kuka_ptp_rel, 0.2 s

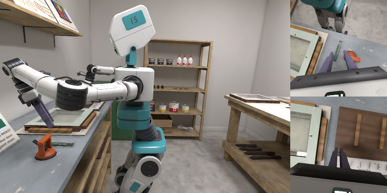R joints 98 67 -89 120 -96 86 52, 450 -294 77, 27 0 -96, 2 -100 1, 9. L joints 96 61 -82 92 -64 110 -115, 396 308 124, -31 -24 -92, -47 88 -7, 42. Torso joints 330. Base. Camera -1 1031 412, -2 -98 -21, -100 1 4

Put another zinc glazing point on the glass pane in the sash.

R: PTP_REL {A1 -0.42, A2 -8.26, A3 -0.11, A4 -1.94, A5 -0.94, A6 0.27, A7 6.15}
R: GRIP(8.8)
L: PTP_REL {A1 3.92, A2 -4.10, A3 -5.71, A4 1.82, A5 -2.04, A6 -0.65, A7 -8.14}
SET_torso({t1 1.1})
